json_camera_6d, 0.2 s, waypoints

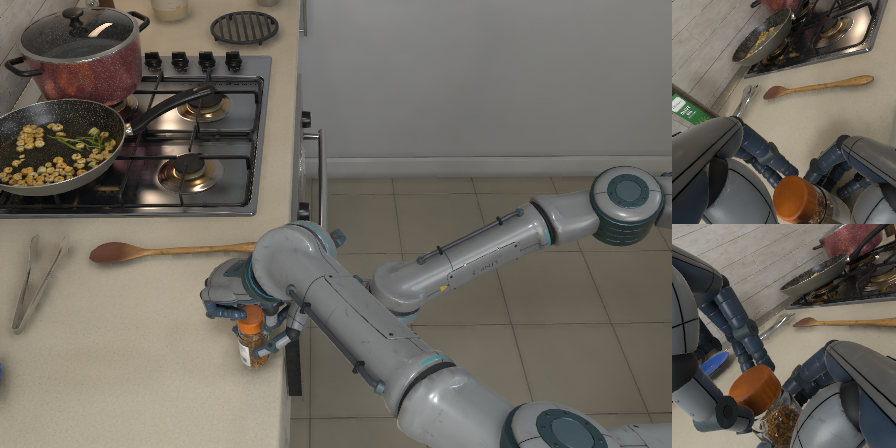R -125 161 932, -73 66 -15, -61 -54 57, 33, tips 15 17 122, 21 65 123, 3 67 123, -13 68 119, -28 62 108. L -123 126 897, -1 72 69, 81 41 -42, 37, tips 15 -15 122, 24 -66 123, 6 -66 123, -9 -32 78, -18 -32 70. Camera 810, 1 -73 -69
{"right": {"position": [-0.125, 0.161, 0.932], "rotation": [-0.300, -0.512, -0.805, -0.611, -0.544, 0.574], "gripper": 0.033, "thumb": [0.015, 0.017, 0.122], "index": [0.021, 0.065, 0.123], "middle": [0.003, 0.067, 0.123], "ring": [-0.013, 0.068, 0.119], "little": [-0.028, 0.062, 0.108]}, "left": {"position": [-0.123, 0.126, 0.897], "rotation": [0.590, -0.553, 0.589, 0.807, 0.414, -0.420], "gripper": 0.037, "thumb": [0.015, -0.015, 0.122], "index": [0.024, -0.066, 0.123], "middle": [0.006, -0.066, 0.123], "ring": [-0.009, -0.032, 0.078], "little": [-0.018, -0.032, 0.070]}}

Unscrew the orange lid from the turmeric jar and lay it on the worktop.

{"right": {"position": [-0.125, 0.161, 0.933], "rotation": [-0.301, -0.512, -0.805, -0.610, -0.545, 0.575], "gripper": 0.018, "thumb": [0.017, 0.051, 0.111], "index": [0.020, 0.050, 0.118], "middle": [0.004, 0.053, 0.118], "ring": [-0.013, 0.064, 0.119], "little": [-0.028, 0.062, 0.108]}, "left": {"position": [-0.123, 0.126, 0.896], "rotation": [0.459, -0.609, 0.647, 0.888, 0.325, -0.324], "gripper": 0.018, "thumb": [0.016, -0.037, 0.117], "index": [0.022, -0.060, 0.121], "middle": [0.006, -0.060, 0.119], "ring": [-0.009, -0.031, 0.074], "little": [-0.017, -0.031, 0.067]}}
